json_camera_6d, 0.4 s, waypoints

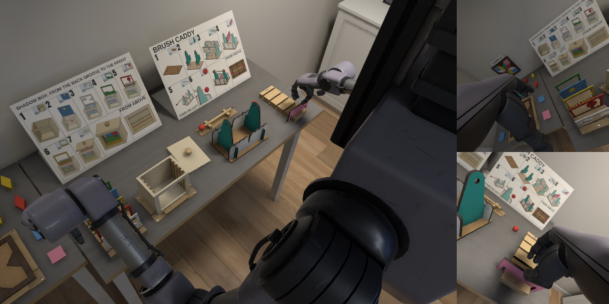R 283 -210 1333, -10 58 81, -69 -62 36, 20, tips 15 29 124, 22 64 125, 5 64 125, -11 40 66, -27 38 59. L -381 168 780, -5 61 79, 78 52 -36, 96, tips 15 12 123, 26 -105 124, 5 -106 125, -16 -106 122, -40 -102 103. Base. Camera 1828, 5 -61 -79
{"right": {"position": [0.283, -0.210, 1.333], "rotation": [-0.714, 0.525, -0.463, -0.693, -0.624, 0.361], "gripper": 0.020, "thumb": [0.015, 0.029, 0.124], "index": [0.022, 0.064, 0.125], "middle": [0.005, 0.064, 0.125], "ring": [-0.011, 0.040, 0.066], "little": [-0.027, 0.038, 0.059]}, "left": {"position": [-0.381, 0.168, 0.780], "rotation": [0.627, -0.595, 0.502, 0.777, 0.520, -0.355], "gripper": 0.096, "thumb": [0.015, 0.012, 0.123], "index": [0.026, -0.105, 0.124], "middle": [0.005, -0.106, 0.125], "ring": [-0.016, -0.106, 0.122], "little": [-0.040, -0.102, 0.103]}, "base": [0.000, 0.000, 0.000]}

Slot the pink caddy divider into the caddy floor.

{"right": {"position": [0.291, -0.193, 1.368], "rotation": [-0.715, 0.527, -0.459, -0.692, -0.624, 0.362], "gripper": 0.020, "thumb": [0.015, 0.030, 0.124], "index": [0.022, 0.064, 0.125], "middle": [0.005, 0.064, 0.125], "ring": [-0.012, 0.040, 0.066], "little": [-0.027, 0.038, 0.058]}, "left": {"position": [-0.381, 0.167, 0.779], "rotation": [0.628, -0.596, 0.502, 0.777, 0.519, -0.356], "gripper": 0.096, "thumb": [0.015, 0.012, 0.123], "index": [0.026, -0.105, 0.124], "middle": [0.005, -0.106, 0.125], "ring": [-0.016, -0.106, 0.122], "little": [-0.040, -0.102, 0.103]}, "base": [0.000, 0.000, 0.000]}
